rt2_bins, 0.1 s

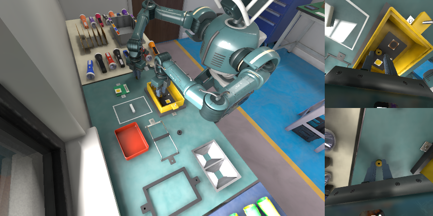R 459 -214 24, 0 -1 -100, -55 83 -1, 18. L 401 6 65, 0 0 -100, -93 -37 0, 30. Base. Camera 677 506 690, -30 -52 -80, -90 44 5

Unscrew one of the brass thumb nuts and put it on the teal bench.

0 128 128 128 128 128 128 255 128 128 126 128 128 123 186 128 128 128
